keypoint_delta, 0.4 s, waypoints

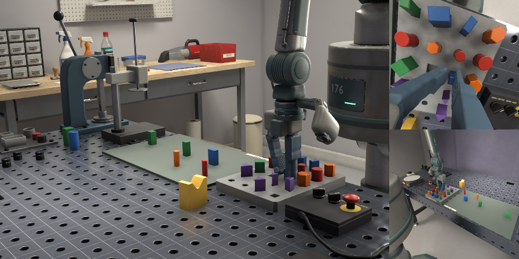R 209 385 1111, 2 100 -2, 62 -3 -79, 15. Base. Camera 425, -1 24 97, 100 4 0

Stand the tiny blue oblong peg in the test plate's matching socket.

R501482498499500500499500500 B500500500
